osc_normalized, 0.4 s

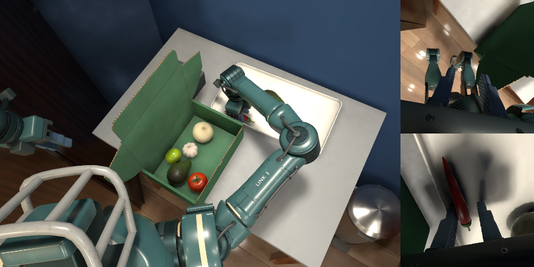R 475 -394 21, -12 -17 -98, 82 -57 0, 30. L 312 105 334, 9 -28 -95, -8 -96 28, 36. Base. Camera -13 -271 946, 43 4 -90, -12 -99 -10

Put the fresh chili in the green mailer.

[-0.002, -0.002, -0.011, 0.000, 0.000, 0.000, 0.45, 0.000, 0.000, 0.000, 0.000, 0.000, 0.000, 0.35, 0.000, 0.000, 0.000]
